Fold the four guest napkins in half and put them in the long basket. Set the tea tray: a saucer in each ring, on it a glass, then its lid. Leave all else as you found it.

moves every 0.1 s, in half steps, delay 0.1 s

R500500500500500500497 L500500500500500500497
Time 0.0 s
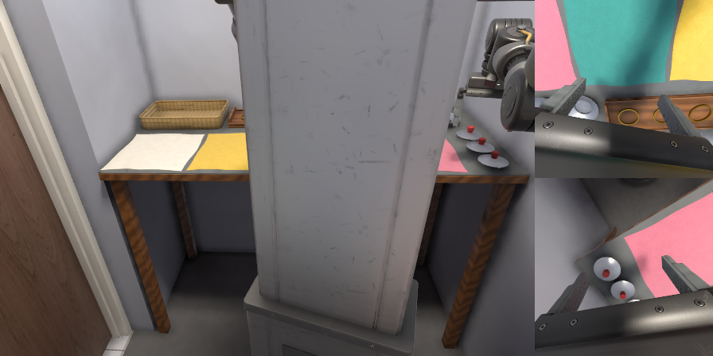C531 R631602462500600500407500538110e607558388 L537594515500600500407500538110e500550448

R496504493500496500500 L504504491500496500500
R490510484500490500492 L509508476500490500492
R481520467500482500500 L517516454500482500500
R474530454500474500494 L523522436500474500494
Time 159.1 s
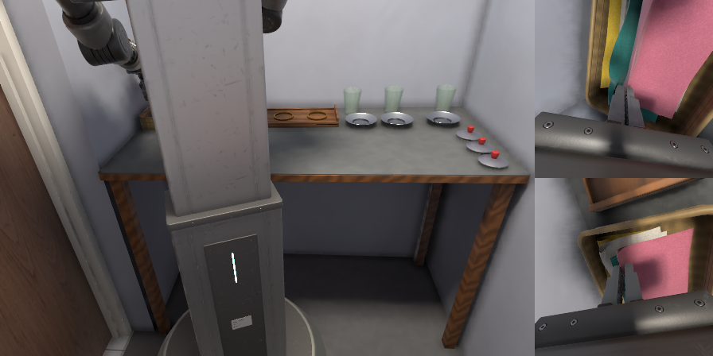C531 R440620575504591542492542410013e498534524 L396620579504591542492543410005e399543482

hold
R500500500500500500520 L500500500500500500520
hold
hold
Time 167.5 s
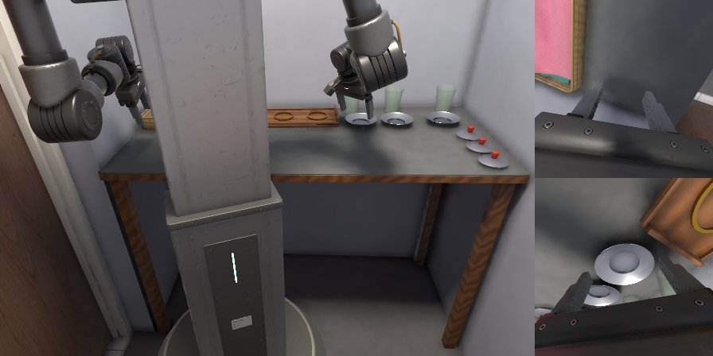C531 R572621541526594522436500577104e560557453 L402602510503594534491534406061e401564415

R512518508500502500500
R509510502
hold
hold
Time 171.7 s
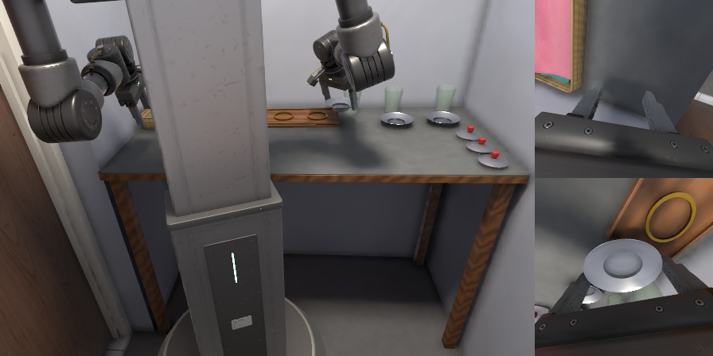C531 R557615549527594522436500577107e556559461 L402602510503594534492534406061e401564415

R402500521
R402498521
R402498521
R404498520
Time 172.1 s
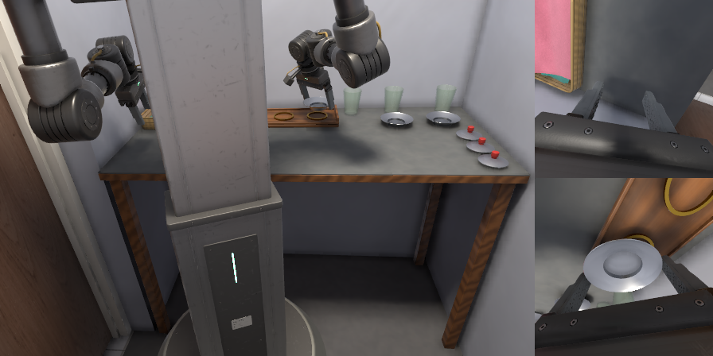C531 R536615553527594522436500577107e553559471 L402602510503594534492534406061e401564415

R404500520
R402498521
R402498519
R402498521
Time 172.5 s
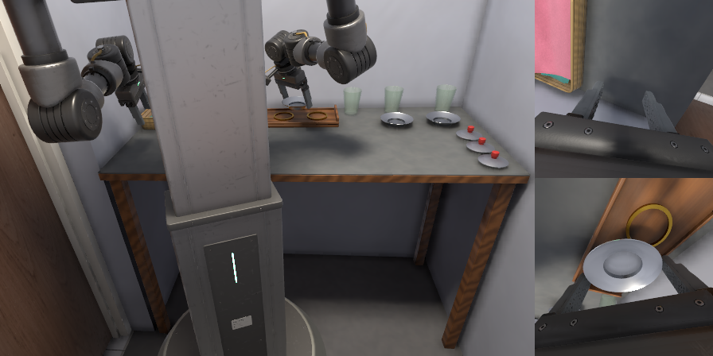C531 R520615557527594522436500577107e549559479 L402602510503594534491534406061e401564415

R404500520
R404498520
R402498521
R406498520
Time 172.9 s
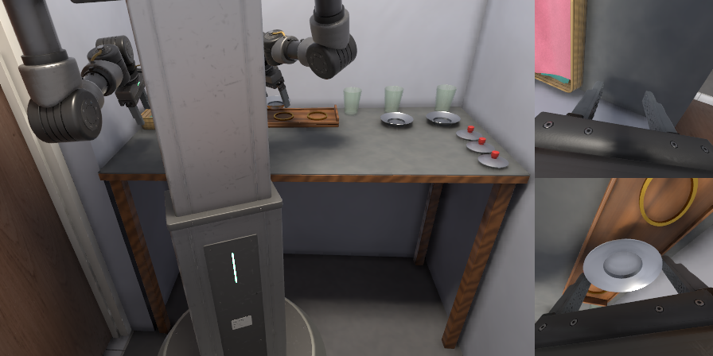C531 R499614561527594522436500577107e536558492 L402602510503594534492534406061e401564415

R410498519
R417498516
R435498514500502500500
R453498508
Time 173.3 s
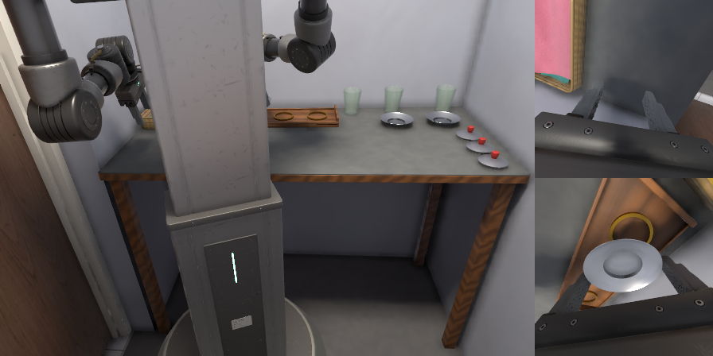C531 R484614564527594522436500577107e527556498 L402602510503594534492534406061e401564415

R477498505
hold
R500500500
hold
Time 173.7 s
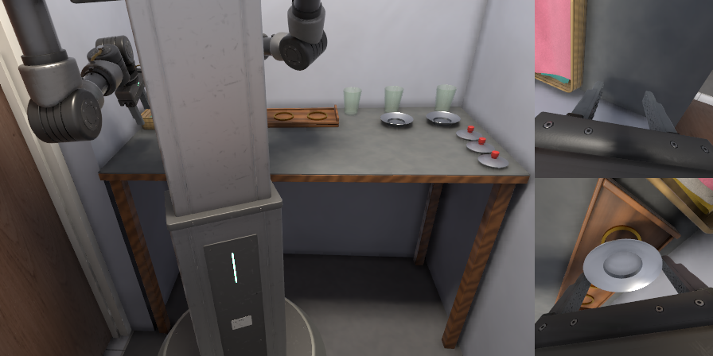C531 R480614565527594522436500577107e522555501 L402602510503594534491534406061e401564415

hold
R500510500
R500520500
R500530500500498502500
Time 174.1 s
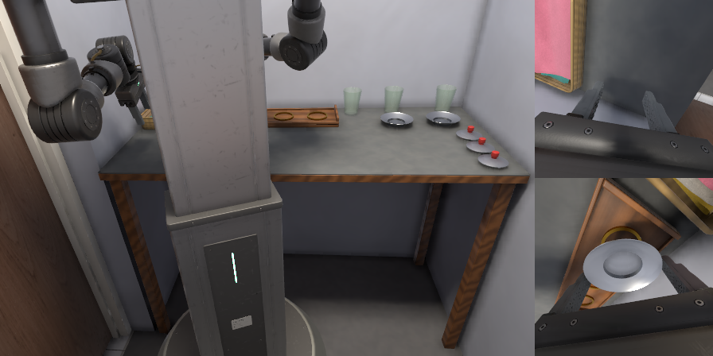C531 R480615565527594522436500577107e522555501 L402602510503594534492534406061e401564415

R500534502
R500534500e498496509
R500528500
R500516500
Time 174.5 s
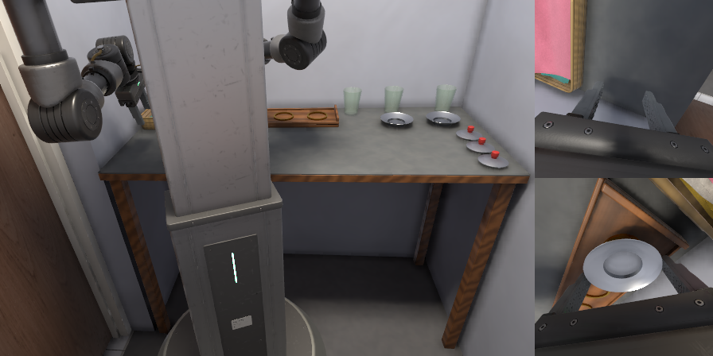C531 R480622565526594522436500576107e522555501 L402602510503594534492534406061e401564415

hold
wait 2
R500500500
R500504500
R498506500
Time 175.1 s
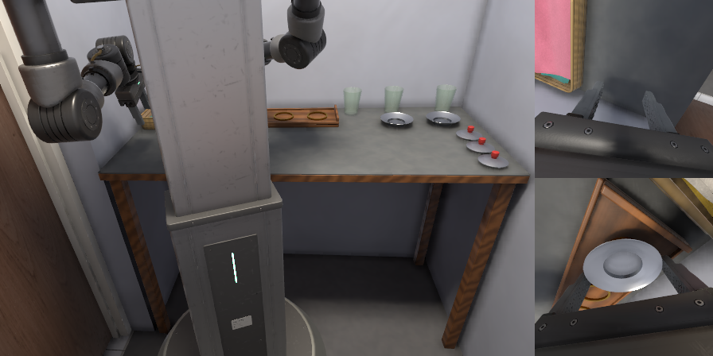C531 R480623565526594522436500576107e522554502 L402602510503594534492534406061e401564415

R500506500
R500504500
R500506500
R500506500
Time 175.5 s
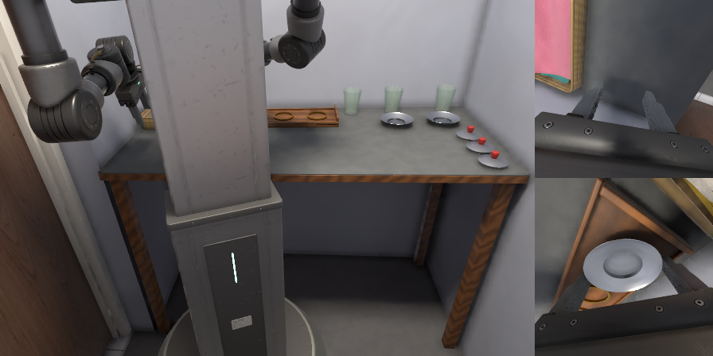C531 R480624565526594522436500576107e521554502 L402602510503594534492534406061e401564415

R498506500
R500506500
R500506500
R500506500
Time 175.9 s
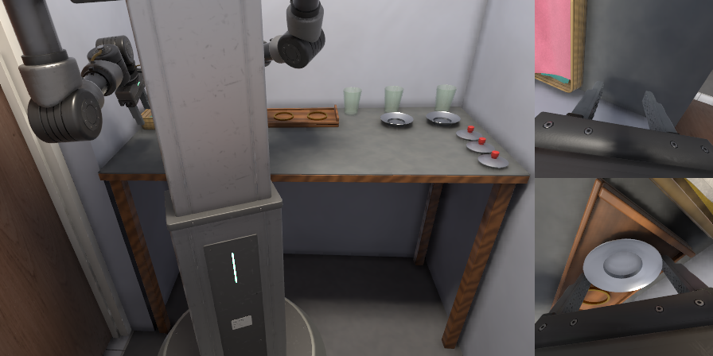C531 R480626565526594522436500576107e521554503 L402602510503594534492534406061e401564415

R500500500
hold
hold
hold
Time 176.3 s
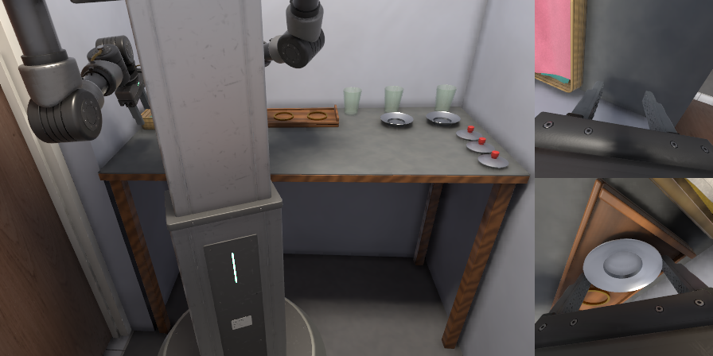C531 R480626565526594522436500576107e521554503 L402602510503594534492534406061e401564415

hold
hold
R500500500498500500510
hold
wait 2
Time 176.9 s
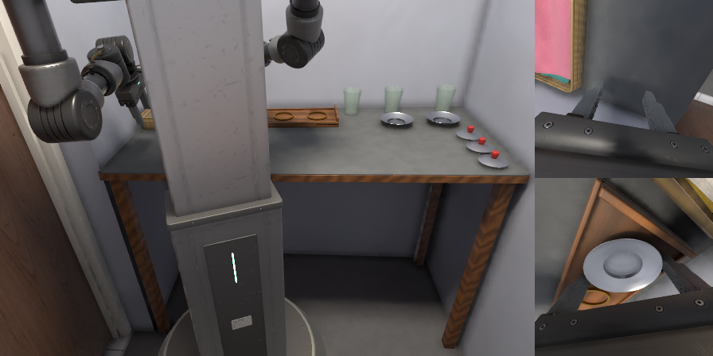C531 R480626566526594521435500576110e520554503 L402602510503594534492534406061e401564415

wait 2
R498492498
R495486495
R492478493
R494472491
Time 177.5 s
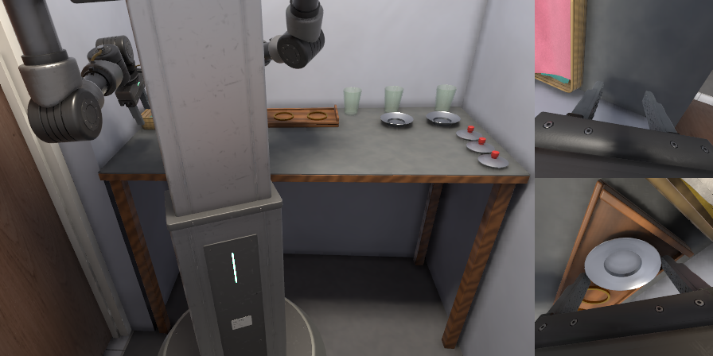C531 R479624565526594521436500576110e521554502 L402602510503594534492534406061e401564415

R505452485
R522438477
R556448474
R586468472500502498500
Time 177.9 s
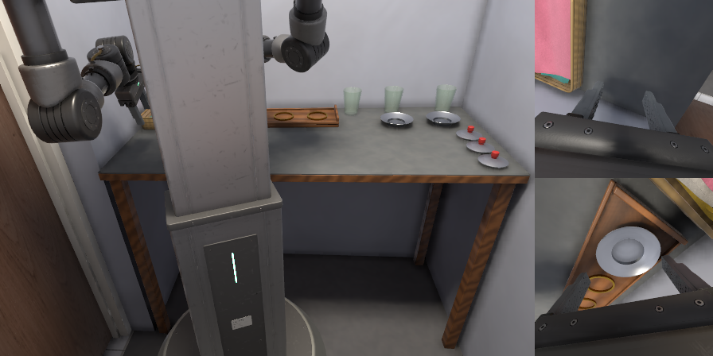C531 R481615562525594522435500576110e523556499 L402602510503594534492534406061e401564415

R607490473
R609498475
R609502475
R609502475
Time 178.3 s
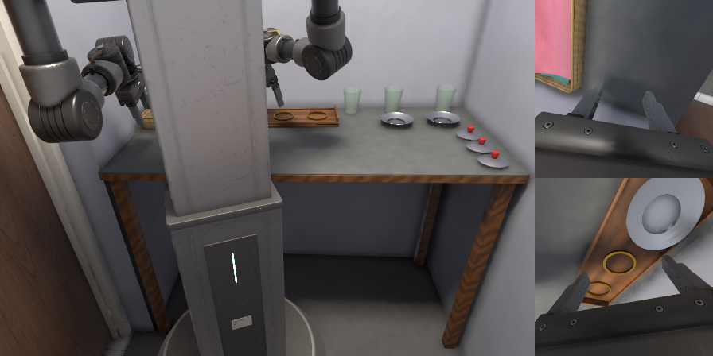C531 R501612557526594521436500577110e536559489 L402602510503594534491534406061e401564415

R607502475
R607502475
R607502475
R609502475
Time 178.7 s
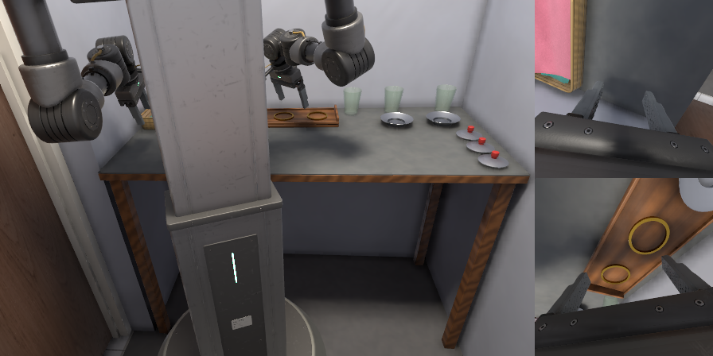C531 R521613552526594521436500577110e547560477 L402602510503594534492534406061e401564415

R607500475
R607500475
R605500476
R607502475502502498500
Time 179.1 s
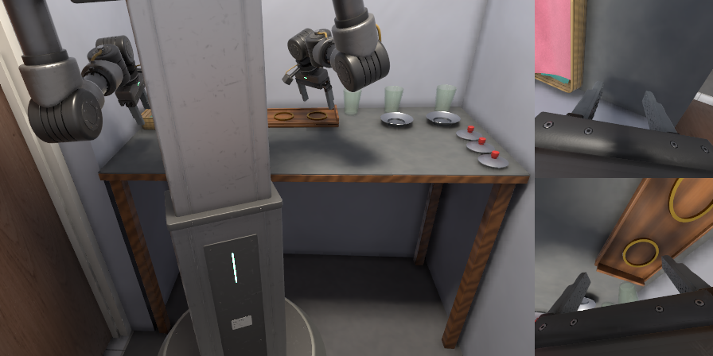C531 R542613547526594521436500577110e553560464 L402602510503594534492534406061e401564415

R607502475
R610502477e501498465
R607500475e495500475
R605500476e496500482
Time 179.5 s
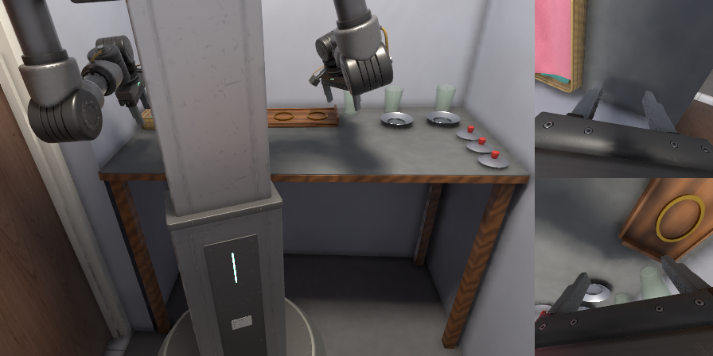C531 R563613543527594521437500577110e553560455 L402602510503594534492534406061e401564415

R607502475e499500488
R605504476e505498497
R608508479
R605516486
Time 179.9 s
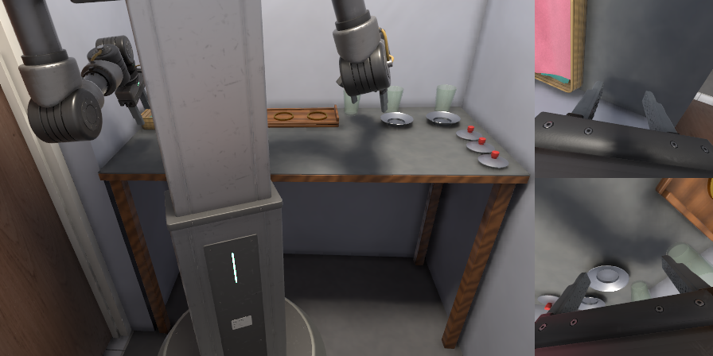C531 R583614538527594522437500577110e552560453 L402602510503594534492534406061e401564415

R593530495
R577540504
R553542509
R533536511
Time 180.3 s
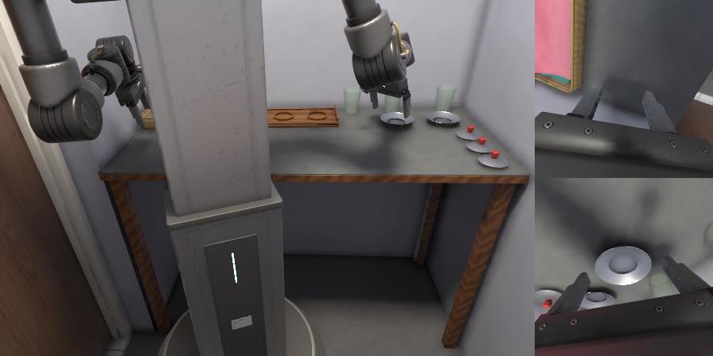C531 R602621538527594521437500577110e562556456 L402602510503594534491534406061e401564415

R512522510
hold
hold
hold
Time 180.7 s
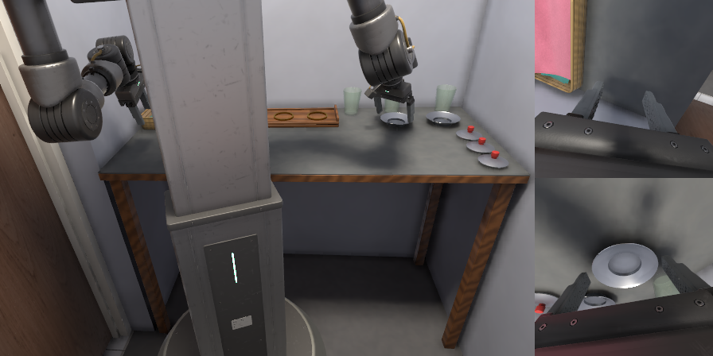C531 R603624539527594521437500577110e564555458 L402602510503594534492534406061e401564415

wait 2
R500500500
R502504502
R502508502
R503510503
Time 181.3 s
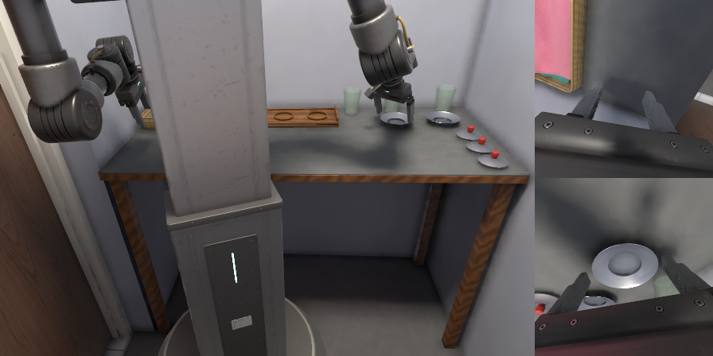C531 R603625539527594521437501577110e564555457 L402602510503594534492534406061e401564415

R505512503500500502500
R505510505
R505510505
R505510505
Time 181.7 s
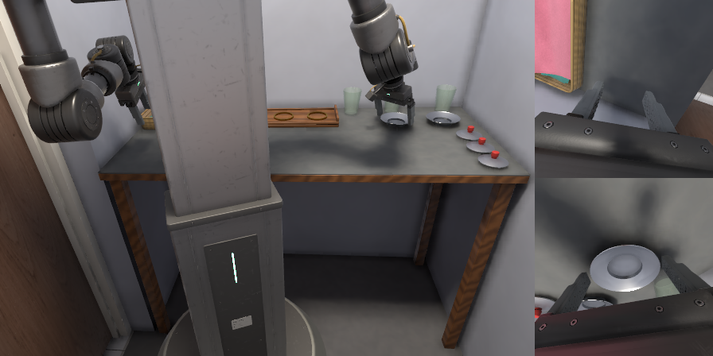C531 R604627540526594522437500577110e565555459 L402602510503594534491534406061e401564415

R508508507
R508506507
R508504509
R508504507
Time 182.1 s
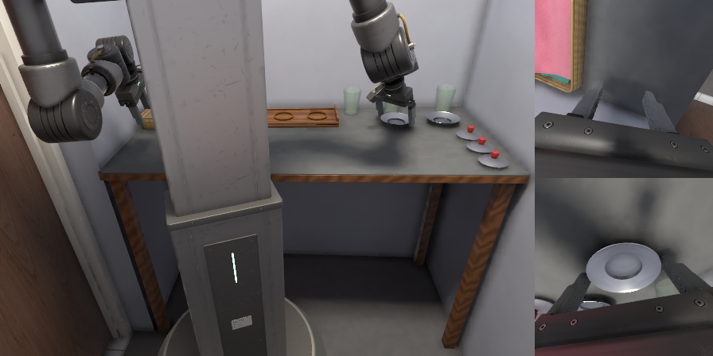C531 R606628541526594522437500577110e566555461 L402602510503594534492534406061e401564415

R507502505
R505500503
hold
R500500500
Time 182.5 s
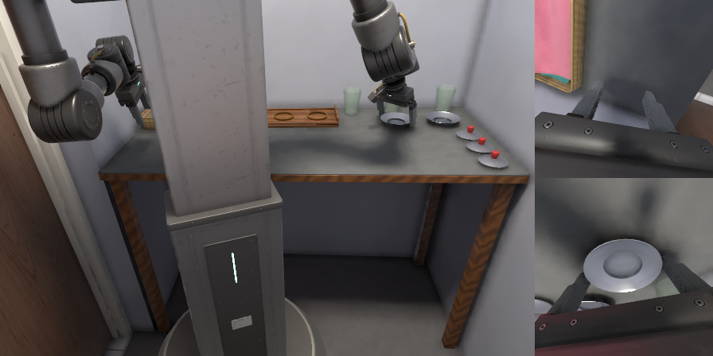C531 R607629542526594522437500577110e567554462 L402602510503594534492534406061e401564415

hold
R500500500500500500490
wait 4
R500500500500500500490
hold
hold
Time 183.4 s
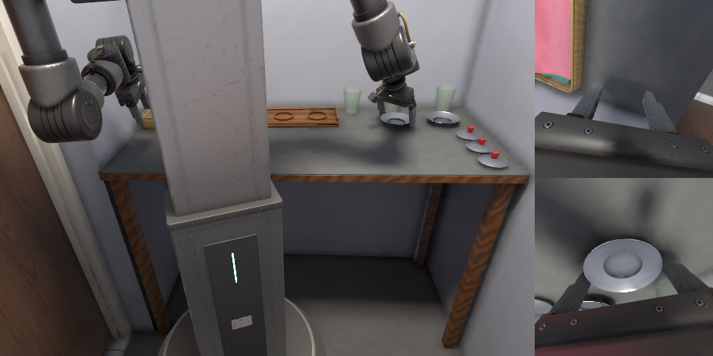C531 R607629542526594522437500577107e567554462 L402602510503594534492534406061e401564415

R497486497
R494468493
R487446488
R477436487
R452442488e465516479
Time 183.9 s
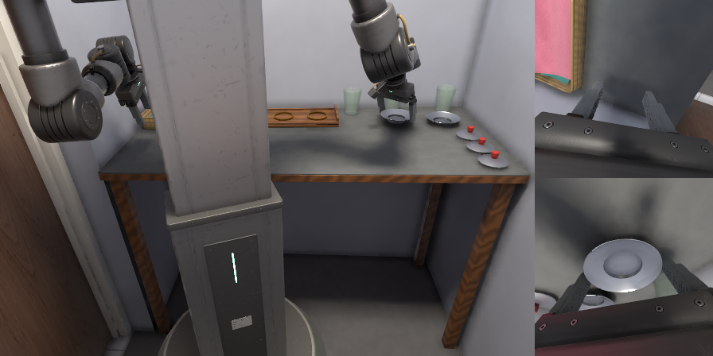C531 R606624541526594522437500577107e565555460 L402602510503594534491534406061e401564415

R427458491
R407478495
R402490500
R398496501
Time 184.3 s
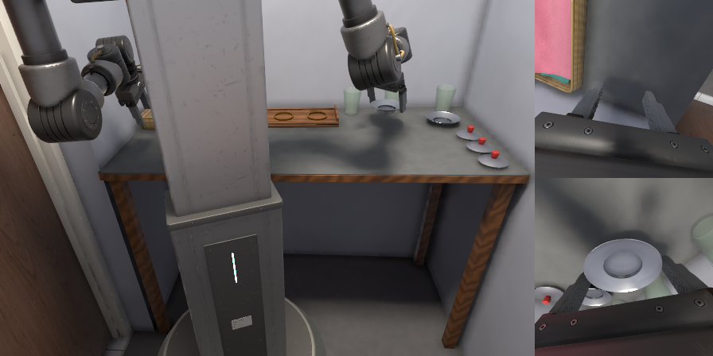C531 R594615539526594522437500577107e557558456 L402602510503594534492534406061e401564415

R400498503
R401498507
R402500513
R400500519
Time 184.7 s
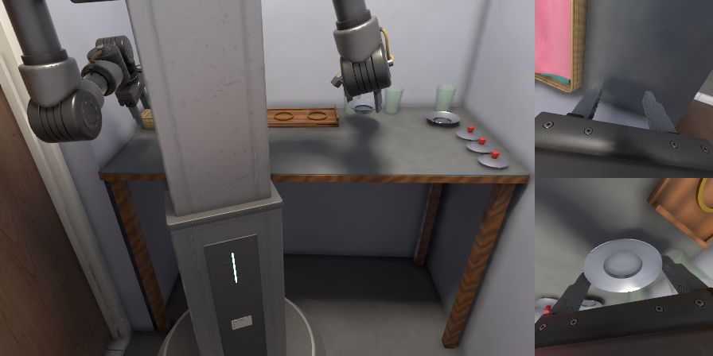C531 R574614540526594522437500578107e553560453 L402602510503594534492534406061e401564415

R401500525
R404498531
R407498534
R406500536
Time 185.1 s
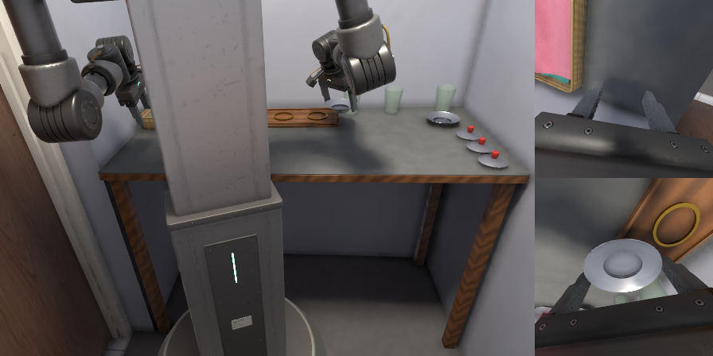C531 R553614545526594522437500578107e555559459 L402602510503594534492534406061e401564415

R406500538
R406500538500500500500
R406498540
R408500538
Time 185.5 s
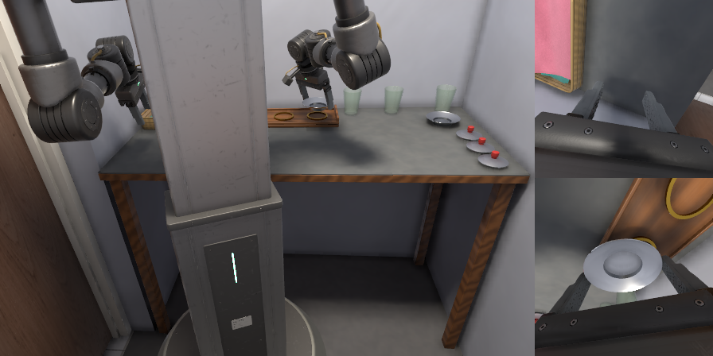C531 R537614551527594522437500578107e553559468 L402602510503594534492534406061e401564415

R408500540
R414500537
R421498533
R440498525
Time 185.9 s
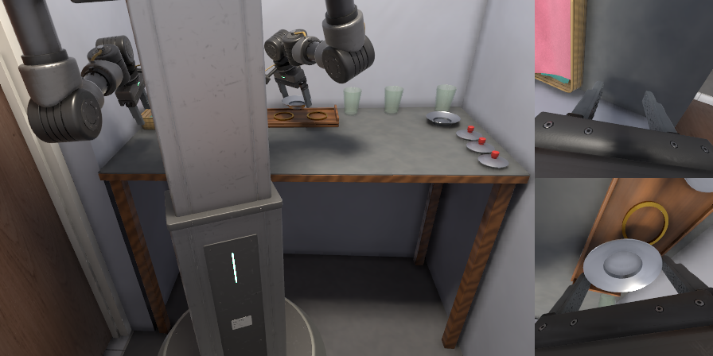C531 R520614559527594522437500578107e547559481 L402602510503594534492534406061e401564415

R455498518
R475500509
hold
hold
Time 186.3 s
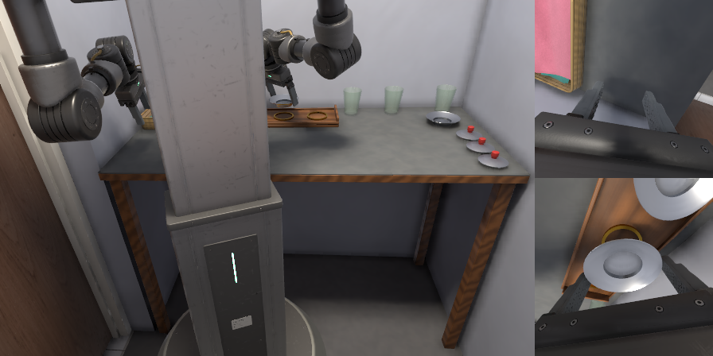C531 R510614562527594522437500578107e541558488 L402602510503594534492534406061e401564415

hold
R500508500
R500520500
R500530500
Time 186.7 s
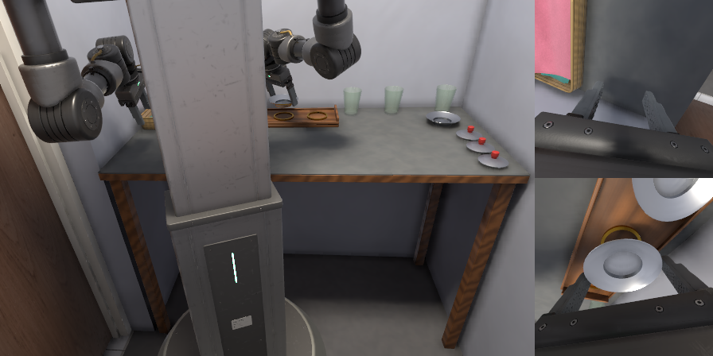C531 R510615563526594522437500577107e541558488 L402602510503594534491534406061e401564415

R500534502
R502534500500498500500
R500528500
R500518500
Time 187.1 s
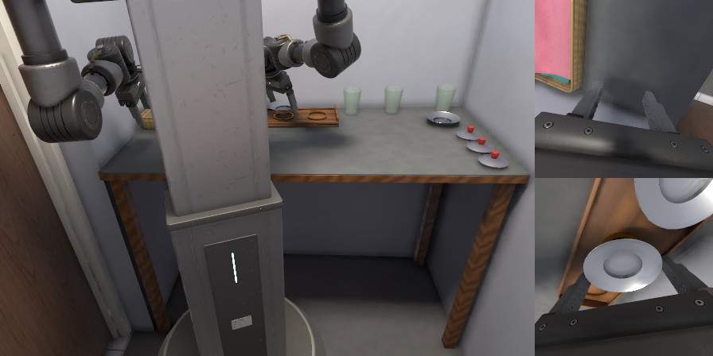C531 R510621563527594522437500577107e541558489 L402602510503594534492534406061e401564415

R500506500
hold
hold
hold
hold
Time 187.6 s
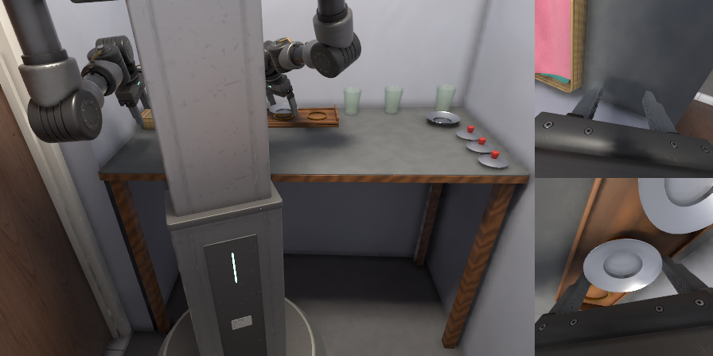C531 R511623563526594522436500577107e542558489 L402602510503594534492534406061e401564415

R498502500
R498504500
R498506498
R500506498
R500508500
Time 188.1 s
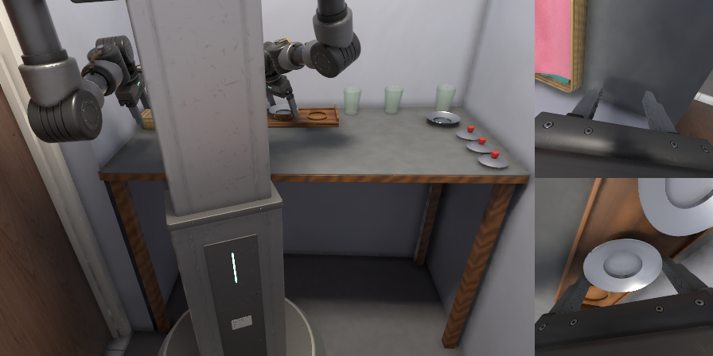C531 R510624563526594522436500577107e541558490 L402602510503594534492534406061e401564415

R500506500
R500506500
R500506500
R500506500500502500500
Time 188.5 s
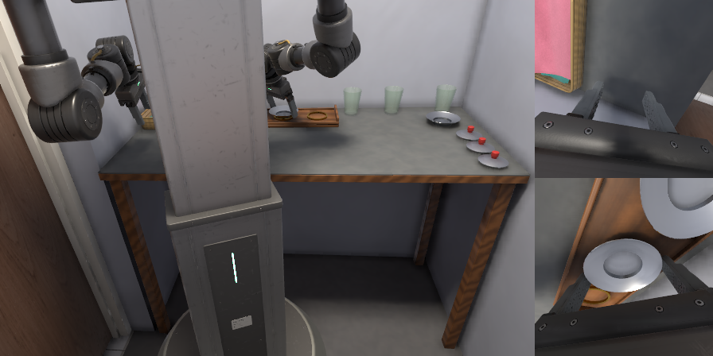C531 R510625563526594522436500577107e541558490 L402602510503594534492534406061e401564415

R500506500
R498506498
R500500500
hold
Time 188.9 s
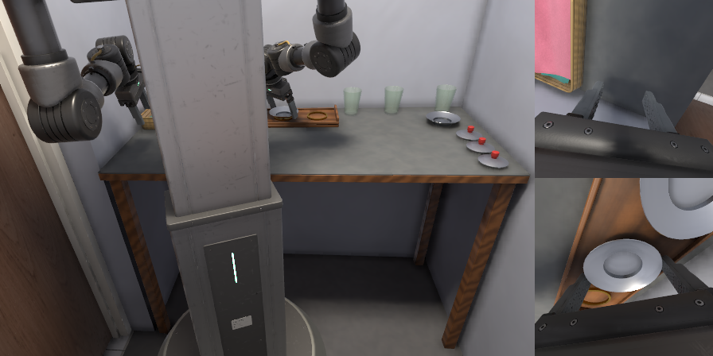C531 R510626563527594522437500578107e541557490 L402602510503594534491534406061e401564415

hold
hold
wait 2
R498500500500500500510
hold
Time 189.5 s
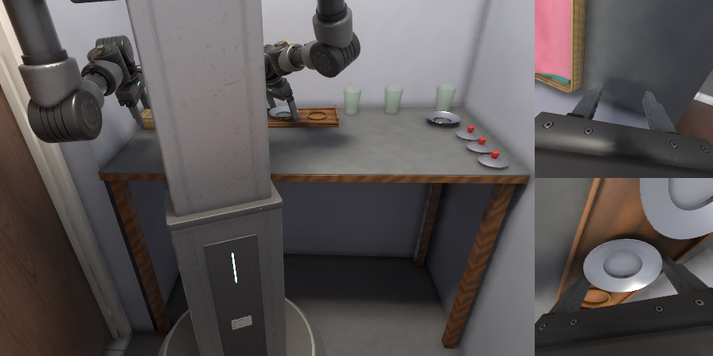C531 R511626563527594522437500577107e541558490 L402602510503594534492534406061e401564415

hold
hold
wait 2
R497492497
R495484495
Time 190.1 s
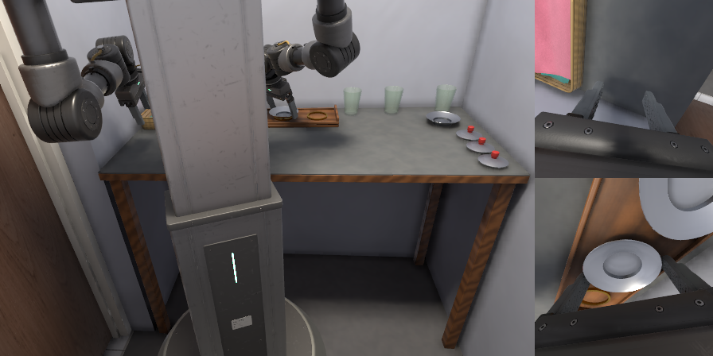C531 R510626563527594522437500578110e541557490 L402602510503594534492534406061e401564415

R492476491
R494470489
R506450480
R527432474
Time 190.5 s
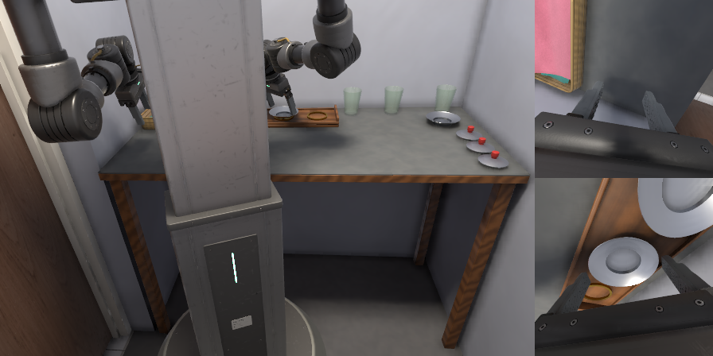C531 R509621561526594522437500577110e541558489 L402602510503594534492534406061e401564415

R562442466
R592468462
R613490462
R615496465
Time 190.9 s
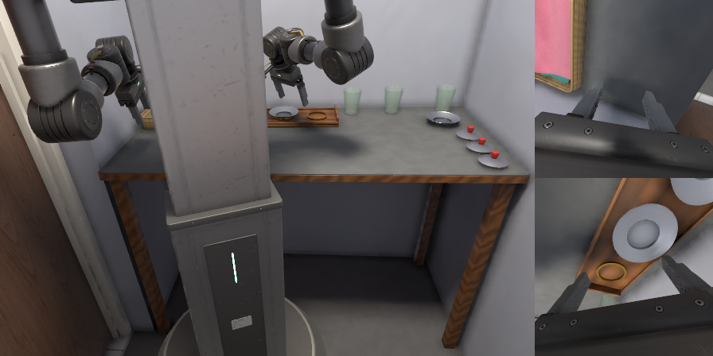C531 R521612555526594522437500577110e547559479 L402602510503594534492534406061e401564415

R613498466
R611498466
R611498466
R614498468
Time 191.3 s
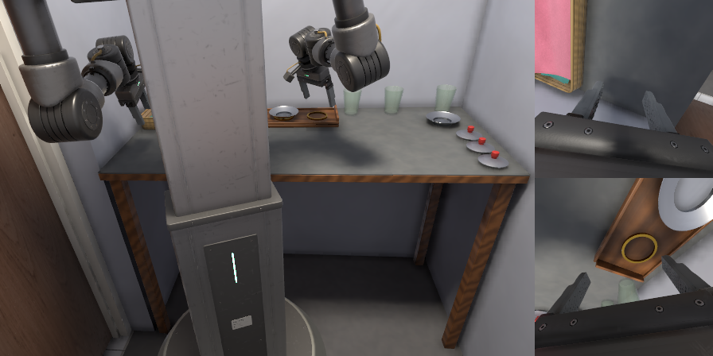C531 R543611548526594522437500577110e553560464 L402602510503594534492534406061e401564415

R614500470
R611500474
R613502476
R614500478e482504494
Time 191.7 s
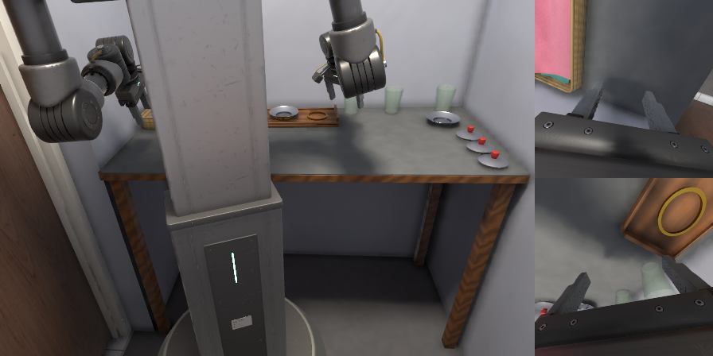C531 R565611543526594522437500577110e550561454 L402602510503594534492534406061e401564415

R616502479e491502508
R617502481e502500518
R617504481e511498524
R617502483e526494527
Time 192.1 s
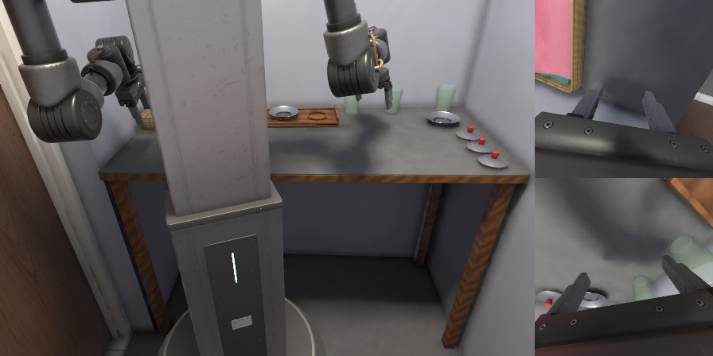C531 R587612539526594522437500577110e546562455 L402602510503594534492534406061e401564415

R618502485
R616504486
R616504486
R613506484
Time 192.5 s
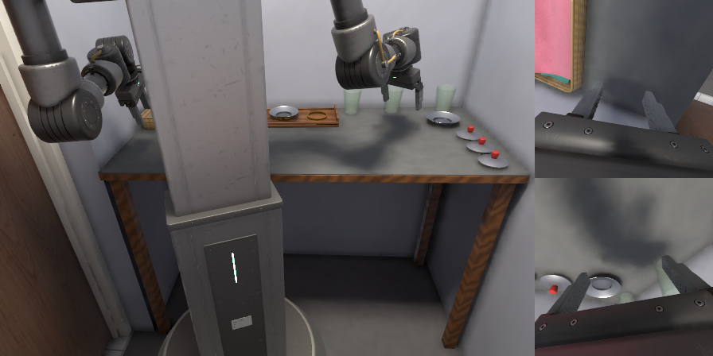C531 R610613536526594522437500577110e553560461 L402602510503594534492534406061e401564415

R616508488
R613516492500498500500
R598530502
R578544510
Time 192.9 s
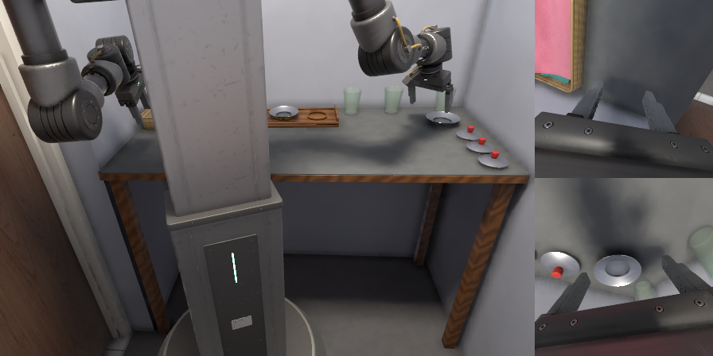C531 R634616534526594522436499577110e570552467 L402602510503594534491534406061e401564415

R552546515
R532538516
R514524509
hold
